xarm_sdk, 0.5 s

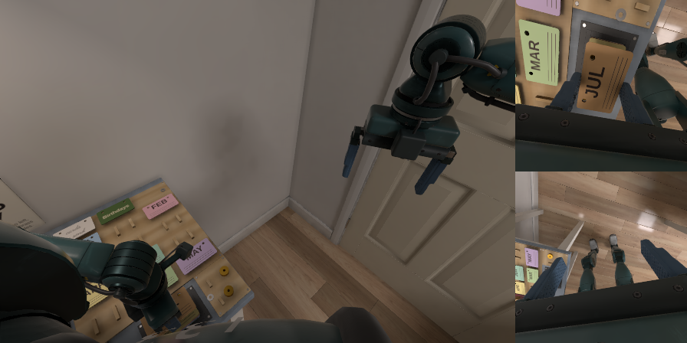R 463 -74 335, 0 0 -100, 0 -100 0, 110. L 198 264 70, 1 0 -100, -49 -87 0, 57. Base. Head 20 43. Camera 107 28 629, 69 25 -68, 34 -94 0
right.set_servo_cartesian([463.4, -74.0, 335.5, 180.0, 0.0, 0.0])
right.set_gripper_position(850)
left.set_servo_cartesian([198.3, 264.2, 70.4, -179.8, -0.4, -29.1])
left.set_gripper_position(440)
base.move(0.0, 0.0, 0.0)
head.move(20.2, 43.0)

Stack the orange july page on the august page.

right.set_servo_cartesian([463.6, -74.0, 335.7, 180.0, 0.0, 0.0])
left.set_servo_cartesian([198.0, 265.0, 57.3, -179.9, -0.4, -29.1])
left.set_gripper_position(378)
head.move(20.0, 43.0)
